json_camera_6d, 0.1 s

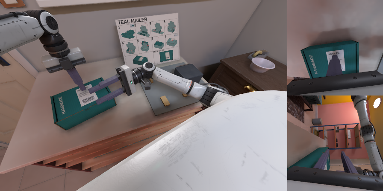R -191 2 422, -82 47 -31, -16 -72 -68, 50. L -292 -40 503, 4 68 73, 83 -43 35, 0. Base. Head -31 52. Camera 1332, 0 -62 -78
{"right": {"position": [-0.191, 0.002, 0.422], "rotation": [0.544, 0.510, -0.666, -0.155, -0.719, -0.678], "gripper": 0.050}, "left": {"position": [-0.292, -0.040, 0.503], "rotation": [-0.556, -0.591, 0.584, 0.830, -0.430, 0.354], "gripper": 0.000}, "base": [0.000, 0.000, 0.000], "head": [-0.539, 0.899]}

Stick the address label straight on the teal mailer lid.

{"right": {"position": [-0.183, -0.004, 0.422], "rotation": [0.546, 0.509, -0.665, -0.153, -0.720, -0.677], "gripper": 0.060}, "left": {"position": [-0.285, -0.034, 0.497], "rotation": [-0.557, -0.614, 0.560, 0.830, -0.438, 0.345], "gripper": 0.000}, "base": [0.000, 0.000, 0.000], "head": [-0.539, 0.899]}
